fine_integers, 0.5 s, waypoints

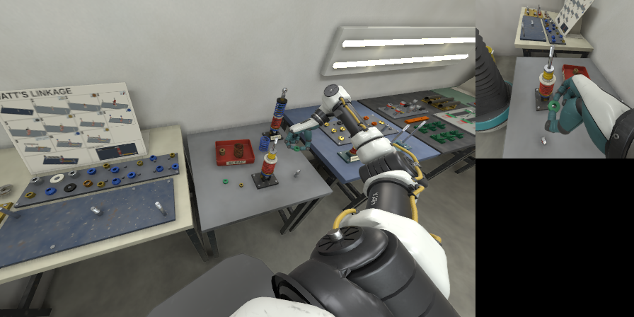R 370 -519 182, -31 29 -90, 69 72 0, 14, tips 17 22 106, 19 57 108, 6 44 66, -10 42 58, -22 41 53. Base. Head -32 43. Camera 105 -51 636, 56 -39 -74, -53 -85 4
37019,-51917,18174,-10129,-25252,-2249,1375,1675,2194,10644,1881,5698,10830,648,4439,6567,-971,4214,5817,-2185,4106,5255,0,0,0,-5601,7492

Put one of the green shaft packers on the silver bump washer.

39794,-45619,27961,-10334,-25176,-2291,1254,1671,2166,10554,1963,5379,10676,648,4439,6592,-970,4215,5894,-2085,4122,5332,30,13,-4,-5583,7493
